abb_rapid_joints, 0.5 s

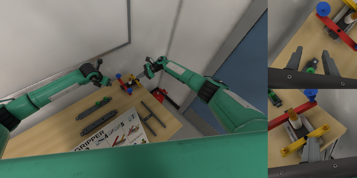R joints 53 22 -66 46 -65 63 -93, 706 -98 56, -1 80 -61, 100 3 3, 0. L joints 50 36 -69 99 -132 68 29, 619 121 119, 35 -23 -91, -51 -86 3, 44. Torso joints 802. Base. Camera 120 -6 743, 57 -6 -82, -10 -99 0
T_ROB_R: MoveAbsJ [52.9,21.6,-65.8,46.3,-64.5,62.6,-93.3], vmax, fine, tool0;
T_ROB_R: g_MoveTo 0.0;
T_ROB_L: MoveAbsJ [50.0,35.9,-68.5,99.3,-131.8,68.2,28.5], vmax, fine, tool0;
T_ROB_L: g_MoveTo 43.9;
Set_torso [802.1];
Set_base [0.0,0.0,0.0];

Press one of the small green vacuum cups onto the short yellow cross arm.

T_ROB_R: MoveAbsJ [52.6,20.1,-67.2,43.4,-66.0,62.4,-93.6], vmax, fine, tool0;
T_ROB_L: MoveAbsJ [42.2,49.8,-69.5,114.3,-137.3,65.4,35.4], vmax, fine, tool0;
Set_torso [800.0];
Set_base [0.0,-0.1,0.0];
